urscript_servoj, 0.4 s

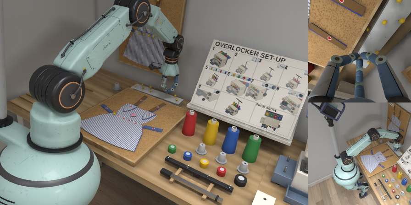R joints 6 45 71 1 55 -5, 597 -63 55, 0 0 -100, 100 -3 0, 4, tips 0 -10 145, 9 5 146, -9 5 146. Torso joints 262. Base. Camera -525 -574 668, 78 40 -49, 50 -86 9
servoj([0.1026, 0.7923, 1.2420, 0.0208, 0.9609, -0.0834])
rq_move(248)
set_thumb([0.000, -0.010, 0.145])
set_index([0.009, 0.005, 0.146])
set_middle([-0.009, 0.005, 0.146])
set_torso([0.262])
set_base([0.000, 0.000, 0.0000])

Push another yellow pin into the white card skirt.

servoj([0.1006, 0.5852, 1.6601, 0.0250, 0.7524, -0.0879])
rq_move(246)
set_thumb([0.000, 0.005, 0.136])
set_index([-0.011, -0.006, 0.132])
set_middle([0.013, -0.007, 0.131])
